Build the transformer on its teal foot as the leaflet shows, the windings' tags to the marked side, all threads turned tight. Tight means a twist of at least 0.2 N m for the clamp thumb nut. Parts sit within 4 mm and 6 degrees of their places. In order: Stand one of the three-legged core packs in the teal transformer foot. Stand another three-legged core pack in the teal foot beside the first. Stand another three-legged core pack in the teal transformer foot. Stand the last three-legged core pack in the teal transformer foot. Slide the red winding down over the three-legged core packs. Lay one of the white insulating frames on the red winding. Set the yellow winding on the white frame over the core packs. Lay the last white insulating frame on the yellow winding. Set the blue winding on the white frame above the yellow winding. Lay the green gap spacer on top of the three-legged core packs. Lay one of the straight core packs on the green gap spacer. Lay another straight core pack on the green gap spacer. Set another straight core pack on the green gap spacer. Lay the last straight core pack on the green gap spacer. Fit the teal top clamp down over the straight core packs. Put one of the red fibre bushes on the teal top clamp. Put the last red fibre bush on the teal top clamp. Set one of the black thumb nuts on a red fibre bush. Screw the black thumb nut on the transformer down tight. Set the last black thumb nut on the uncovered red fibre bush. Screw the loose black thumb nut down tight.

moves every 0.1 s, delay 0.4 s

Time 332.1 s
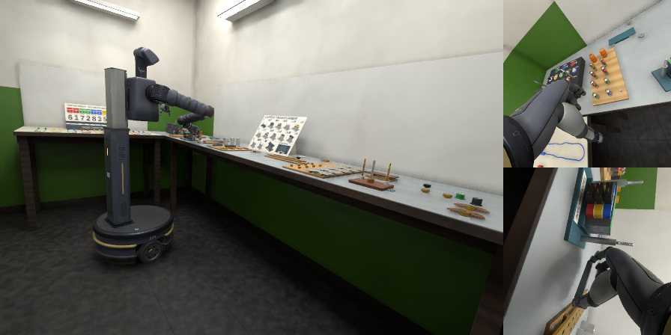C511 R391540753576564509488501599054t515499625i515592625m506545563r490542556l478542551e419485677 L297496805500600500447500415062t515505625i515401626m506456574r490460566l479461560e208464761

R498507499501500494500
R497511498501500492500
R497511499501500491500
R497510499501500493500t502522500r499501499
R499507500501500496500t501517501i500483501
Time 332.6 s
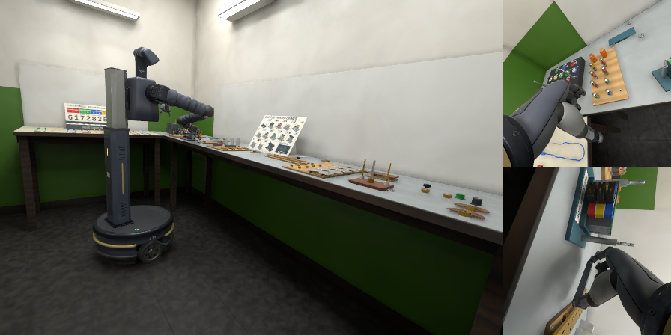C511 R391541753578562510488500599054t515499625i515592625m506545563r490542556l478542551e418487678 L297496805500600500447500415062t515505625i515401626m506456574r490460566l479461560e208464761

Rt500506501i500494501r500501500
Rt499499500i500501500r501499501
Rt500498500i501502500
Rt500497500i500503500
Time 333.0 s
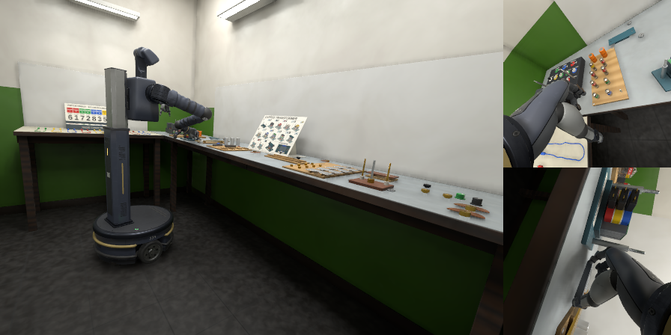C511 R390545753584553510488500599054t516499625i515593625m506545563r490543556l478542551e415490681 L297496805500600500447500415062t515505625i515401626m506456574r490460566l479461560e208464761

R500500499t500496500i500504500
Rt500494499i500506499m500499505r500499502l500499504
Rm500500506r499499506l500499503
Ri500503500m500500506l501498506
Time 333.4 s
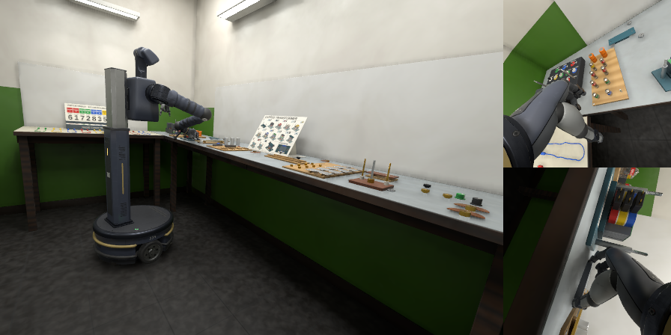C511 R390546753584552510488500599058t515497625i515595625m506545563r491542556l478542551e415490681 L297496805500600500447500415062t515505625i515401626m506456574r490460566l479461560e208464761

Rm500500506l500500503
Rm500499505r500500502l500500503
Rr500500502l500500502
Ri500499500r500500502
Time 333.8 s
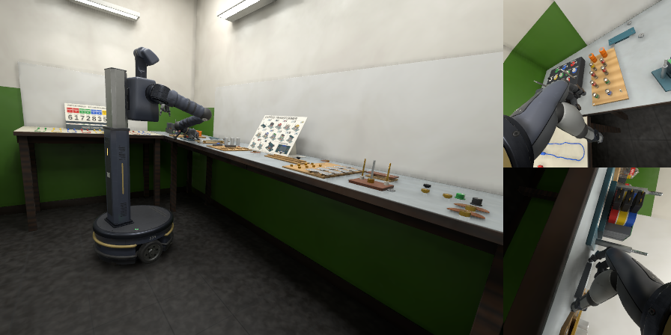C511 R390546753584553510488500599067t515491624i515602625m506544570r490541562l478540556e415490681 L297496805500600500447500415062t515505625i515401626m506456574r490460566l479461560e208464761

Rr500500502
Rr500500502l501500501
R500499500
R500493500
R500487500t500501500l500499501
